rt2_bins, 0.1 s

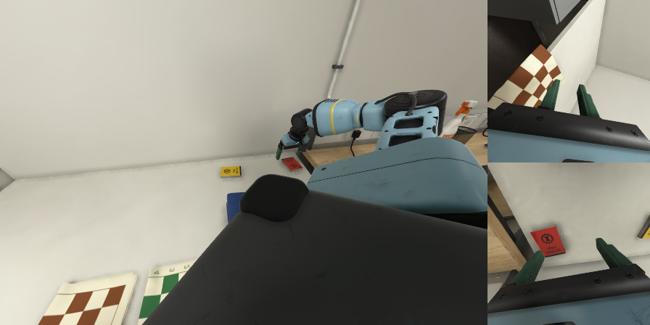R 296 -724 960, 18 -14 -97, 63 77 1, 100. L 411 185 981, 87 3 -50, 50 -1 87, 34. Base. Head -55 38. Camera 104 -71 1421, 45 -65 -62, -82 -57 0

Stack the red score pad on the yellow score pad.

0 125 120 122 129 128 127 22 128 128 128 128 128 128 176 128 128 128 128 128
